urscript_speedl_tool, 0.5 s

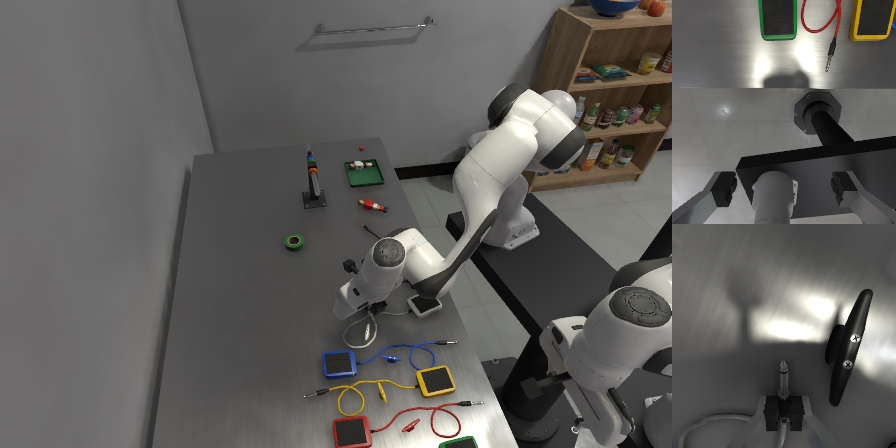R 66 947 690, -15 96 22, 83 0 56, 9. L 418 772 350, 0 100 0, -16 0 99, 80. Camera 974, -1 69 73, 100 1 0

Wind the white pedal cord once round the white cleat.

speedl(in_tool([0.136, -0.092, 0.039, 0.12, -0.02, -0.45]), a=5) # right
rq_move(255) # right
speedl(in_tool([0.000, 0.000, 0.000, 0.00, 0.00, 0.00]), a=5) # left
rq_move(1) # left
